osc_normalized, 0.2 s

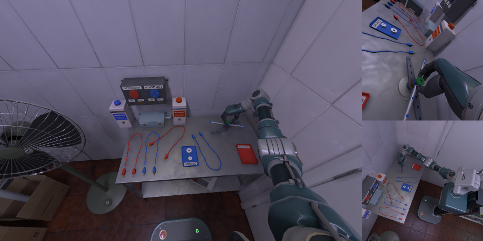R 627 -347 100, 0 1 -100, 31 95 1, 18, tips 16 29 124, 24 62 126, 6 62 125, -10 43 56, -22 42 51. Base. Camera 134 -10 679, 67 -5 -74, -8 -100 0

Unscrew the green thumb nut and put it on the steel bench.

[0.002, -0.001, -0.001, 0.005, -0.001, 0.024, 0.94, 0.000, 0.000, 0.000, 0.000, 0.000, 0.000, 0.000, 0.000, 0.000, 0.000, 0.000, 0.000, 0.000, 0.000, 0.000, 0.000, 0.000, 0.000]
